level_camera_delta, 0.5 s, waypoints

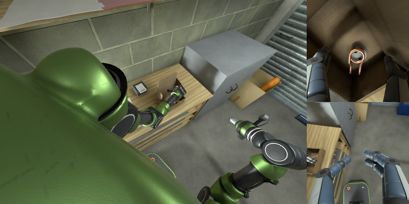R 438 520 190, 46 77 45, 70 0 -72, 32, tips 0 -25 145, 12 24 146, -12 24 147. L 193 876 610, -10 99 8, 12 -7 99, 126, tips 0 75 145, 12 -74 147, -12 -74 147. Base. Head 46 57. Camera 930, 0 84 54, 100 0 0

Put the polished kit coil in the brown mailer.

R500500499500500500501t500500500i500500500m500500500 L479408413502479504500t500501501i500500500 B500500500 E499500
